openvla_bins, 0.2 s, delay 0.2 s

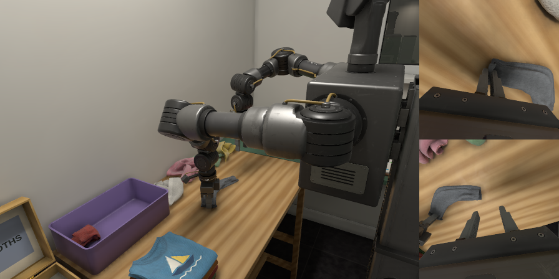R 146 33 1249, 4 93 37, 69 -29 67, 45. L -3 258 1098, 4 90 44, 6 -44 90, 7. Base. Camera 662, -4 -93 -37

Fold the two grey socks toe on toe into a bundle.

129 128 129 128 128 128 104 128 125 128 125 128 128 16 128 128 128
